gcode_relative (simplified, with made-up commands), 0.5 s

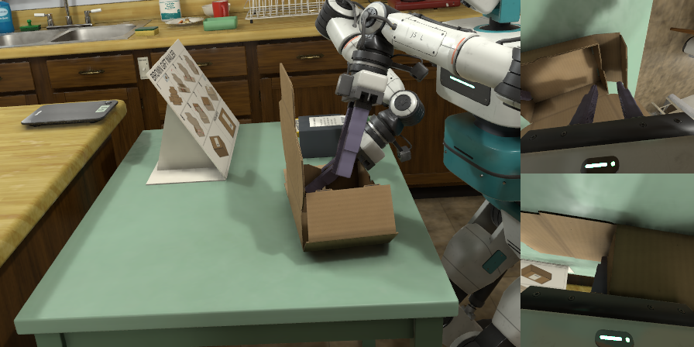R 484 -6 20, 79 -11 -60, 14 99 0, 2. L 486 208 146, 39 24 -89, 14 94 31, 42. Base. Camera 802 1156 557, -16 -91 -38, -97 21 -8

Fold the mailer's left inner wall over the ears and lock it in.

T1 G91 G1 X0.0 Y0.0 Z0.0 A0.0 B0.0 C0.0 S0.0
T2 G91 G1 X0.0 Y0.0 Z0.0 A-0.1 B0.0 C0.2 S69.3
